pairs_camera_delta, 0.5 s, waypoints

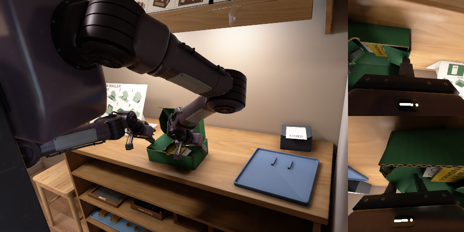R 110 147 1063, 49 48 72, -84 4 54, 43. L -101 110 1101, 40 46 79, -88 -7 48, 0. Base. Camera 1368, -12 -93 -35

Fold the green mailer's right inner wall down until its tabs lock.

R: position x=+0 y=+1 z=+1 rotation rx=-0.3 ry=+0.2 rz=-0.1 grip=-2 | L: position x=-1 y=-10 z=-3 rotation rx=-1.8 ry=+0.7 rz=-1.2 | base forward=+0 left=+0 turn_left=+0.0
